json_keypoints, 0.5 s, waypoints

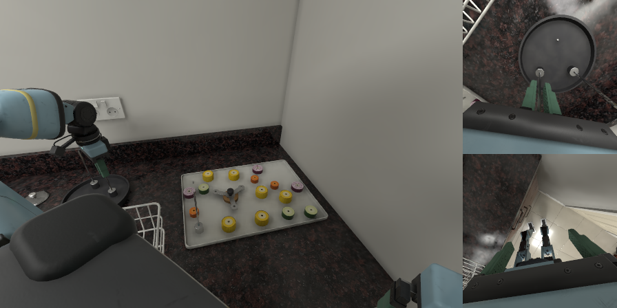R 275 -112 220, 4 0 -100, 0 -100 0, 110. L 272 706 121, 1 0 -100, 10 99 0, 15. Base. Head 35 34. Camera 77 51 554, 68 47 -56, 57 -82 0
{"right": {"points": [269.7, -111.3, 339.5, 274.9, -46.6, 219.4, 274.9, -176.6, 219.8]}, "left": {"points": [271.5, 706.4, 240.6, 274.3, 723.3, 120.6, 270.7, 688.9, 120.6]}, "base": [0.0, 0.0, 0.000], "head": [0.609, 0.595]}

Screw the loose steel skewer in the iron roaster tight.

{"right": {"points": [269.5, -111.5, 339.2, 274.6, -46.8, 219.2, 274.6, -176.8, 219.5]}, "left": {"points": [272.0, 706.8, 241.5, 258.3, 715.6, 121.4, 287.2, 696.7, 121.7]}, "base": [0.1, -0.1, 0.000], "head": [0.608, 0.595]}
